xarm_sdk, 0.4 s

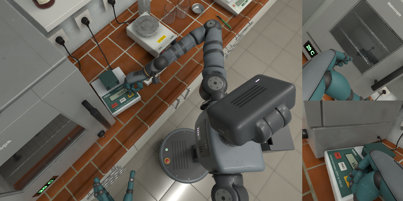R 391 -263 64, 23 44 -87, 97 -14 19, 0, tips 21 44 80, 18 46 124, 6 44 75, -10 40 66, -22 39 60. L 424 116 282, 15 -99 -1, -99 -15 -5, 96, tips 15 12 123, 21 -106 124, 4 -106 125, -13 -107 122, -28 -104 102. Camera 312 89 958, -2 -33 -94, -100 4 1
right.set_servo_cartesian([391.2, -263.4, 64.0, 167.9, -27.2, 87.5])
right.set_gripper_position(0)
right.move_thumb(20.8, 43.9, 80.2)
right.move_index(17.7, 46.0, 123.9)
right.move_middle(6.1, 43.9, 74.7)
right.move_ring(-9.7, 40.2, 66.0)
right.move_little(-22.4, 38.7, 60.0)
left.set_servo_cartesian([424.2, 116.0, 282.4, -104.5, -86.8, -157.1])
left.set_gripper_position(850)
left.move_thumb(15.0, 12.0, 123.1)
left.move_index(21.1, -105.6, 124.2)
left.move_middle(4.0, -106.2, 125.3)
left.move_ring(-12.6, -106.9, 121.5)
left.move_little(-28.1, -104.4, 102.2)

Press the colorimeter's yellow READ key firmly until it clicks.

right.set_servo_cartesian([391.1, -264.3, 80.1, 168.5, -27.0, 87.1])
right.move_thumb(21.1, 44.1, 80.1)
right.move_index(17.0, 48.4, 125.2)
right.move_middle(6.1, 43.4, 75.4)
right.move_ring(-9.7, 40.2, 65.9)
right.move_little(-22.3, 38.9, 60.1)
left.set_servo_cartesian([425.1, 116.0, 281.7, -104.0, -86.8, -157.6])
